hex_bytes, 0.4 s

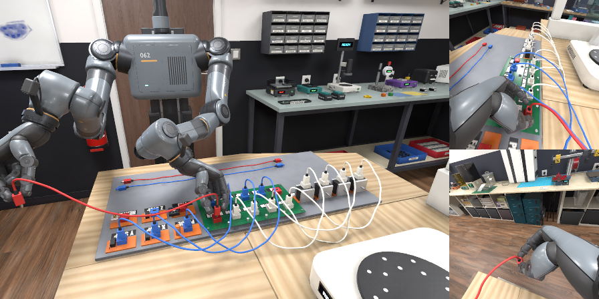R -388 263 402, 38 72 -58, -92 25 -29, 0, tips 13 35 123, 24 57 125, 6 45 64, -14 43 56. L -25 393 527, 22 77 -59, -73 -27 -63, 12, tips 18 -27 124, 25 -66 125, 6 -44 75, -13 -40 67. Base. Camera 444, 0 41 91, 100 1 0

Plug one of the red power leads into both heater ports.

800800800800800800FFF8008008008008008008008008008008008007F781A7E772F867963E1F800800800800800800800800800800800800800800800
